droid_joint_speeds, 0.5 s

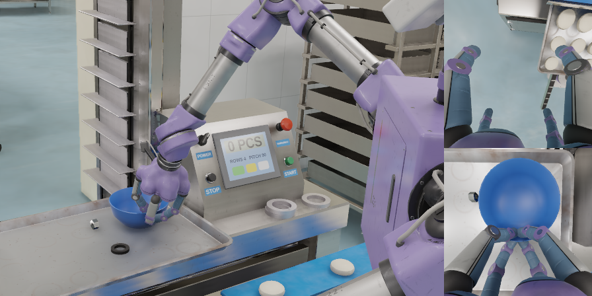R joints -46 144 106 -103 35 50, 577 -510 53, 26 -29 -92, -96 2 -28, 3, tips 0 -12 177, 10 -1 177, -1 11 178, -12 -1 177. L joints 49 0 55 48 -131 138, 736 258 12, 0 0 -100, 0 -100 0, 195, tips 0 110 179, 110 0 179, 0 -110 179, -110 0 179. Camera 301 935 766, 7 -94 -33, -99 -9 5

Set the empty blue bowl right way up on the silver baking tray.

[0.00, 0.00, 0.00, 0.00, 0.00, 0.00, 0.82, 0.000, -0.077, 0.026, 0.093, -0.003, 0.038, -0.010, 0.084, 0.029, -0.072, 0.008, 0.021, 0.00, 0.00, 0.00, 0.00, 0.00, 0.00, 0.00, 0.000, 0.000, 0.000, 0.000, 0.000, 0.000, 0.000, 0.000, 0.000, 0.000, 0.000, 0.000]
